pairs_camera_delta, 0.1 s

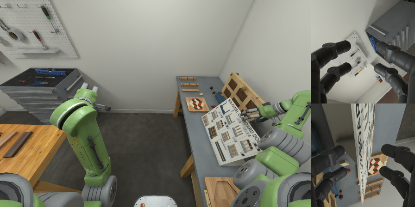R 590 95 691, -31 42 85, -95 -23 -23, 50, tips 18 -33 146, 18 33 146, -18 33 146, -18 -33 146. L -305 -40 488, -41 -30 86, -39 91 13, 34, tips 18 25 146, 18 -25 146, -18 -25 147, -18 25 147. Base. Head 0 45. Camera 837, 0 -71 -71

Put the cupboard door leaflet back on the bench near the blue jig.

R: position x=-14 y=-20 z=-24 rotation rx=-0.1 ry=-0.2 rz=+0.0 thumb thumb_x=+0 thumb_y=+0 thumb_z=+0 index index_x=+0 index_y=+0 index_z=+0 middle middle_x=+0 middle_y=+0 middle_z=+0 ring ring_x=+0 ring_y=-1 ring_z=+0 | L: position x=+0 y=+0 z=+0 rotation rx=+0.0 ry=+0.0 rz=+0.0 thumb thumb_x=+0 thumb_y=+0 thumb_z=+0 index index_x=+0 index_y=+0 index_z=+0 middle middle_x=+0 middle_y=+0 middle_z=+0 ring ring_x=+0 ring_y=+0 ring_z=+0 | base forward=+0 left=+0 turn_left=+0.0
